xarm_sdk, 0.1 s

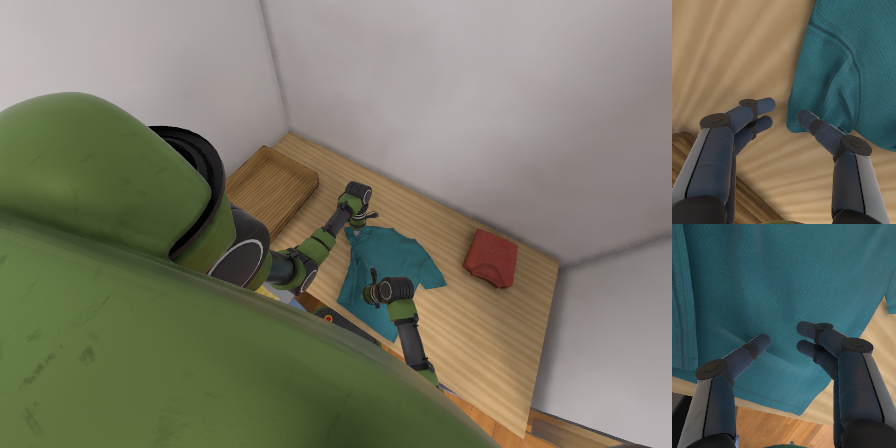R 305 -15 40, 28 -12 -95, 61 -74 28, 28, tips 0 -24 145, 12 22 146, -12 21 146. L 507 218 48, 24 20 -95, -73 -61 -31, 25, tips 0 23 145, 12 -18 146, -12 -20 147. Base. Camera 86 35 935, 38 25 -89, 55 -84 0
right.set_servo_cartesian([305.0, -14.6, 40.0, 163.8, -7.5, 41.8])
right.set_gripper_position(189)
right.move_thumb(0.0, -23.6, 145.4)
right.move_index(11.5, 21.9, 146.4)
right.move_middle(-11.5, 21.3, 146.3)
left.set_servo_cartesian([507.4, 218.1, 47.6, -161.9, -0.4, -49.9])
left.set_gripper_position(167)
left.move_thumb(0.0, 23.0, 145.4)
left.move_index(11.5, -17.8, 146.4)
left.move_middle(-11.5, -19.9, 146.9)
base.move(0.0, 0.0, 0.0)

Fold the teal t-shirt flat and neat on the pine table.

right.set_servo_cartesian([300.1, -8.9, 52.4, 165.2, -7.2, 40.7])
right.set_gripper_position(184)
right.move_thumb(0.0, -23.5, 145.2)
right.move_middle(-11.5, 21.1, 146.3)
left.set_servo_cartesian([504.1, 219.8, 60.1, -163.9, -2.3, -43.5])
left.set_gripper_position(251)
left.move_thumb(0.0, 28.0, 145.8)
left.move_index(11.5, -27.3, 146.6)
left.move_middle(-11.5, -26.5, 147.1)
base.move(-0.1, -0.1, 0.0)
